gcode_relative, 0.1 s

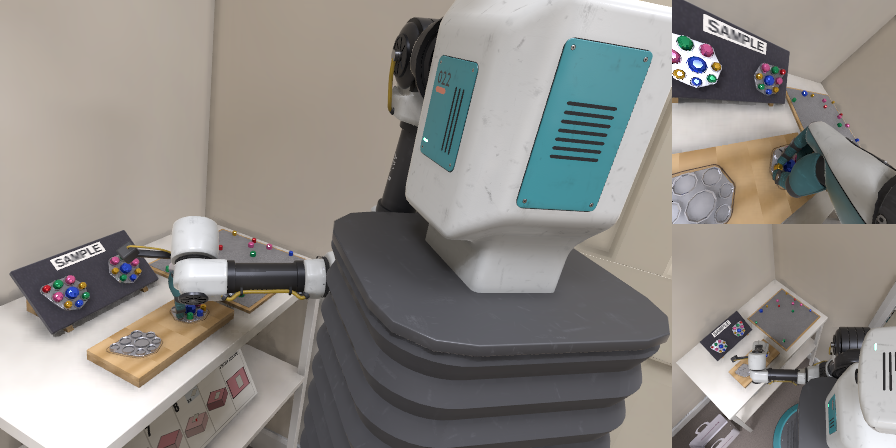R 344 -359 41, 0 0 -100, 9 -100 0, 0, tips 15 35 124, 16 57 126, 7 45 63, -10 42 56, -22 41 51. Base. Camera 316 467 591, -27 -88 -38, -96 23 15

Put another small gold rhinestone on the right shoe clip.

G91 G1 X0.0 Y0.0 Z0.0 A0.0 B0.0 C0.0 S0.0
M100 (thumb) -1.0 -5.0 2.0
M100 (index) -1.0 6.0 3.0
